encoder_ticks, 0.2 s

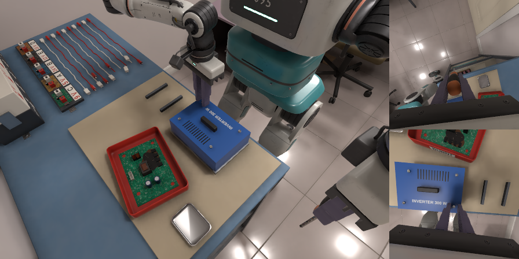R joints 87 24 -86 126 90 -94 106, 297 -52 95, 0 0 -100, -6 -100 0, 21. L joints 142 64 -124 103 114 -99 114, 406 362 253, 0 0 -100, 98 -18 0, 29. Torso joints 319. Base. Camera 615 302 614, -35 -45 -82, -74 67 -5
3043,2319,1074,3484,3075,976,3254,21,3665,2774,635,3215,3341,918,3343,29,319,0,0,2048

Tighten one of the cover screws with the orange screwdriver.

3044,2318,1078,3485,3077,972,2948,21,3665,2774,635,3215,3341,918,3343,0,319,0,0,2048
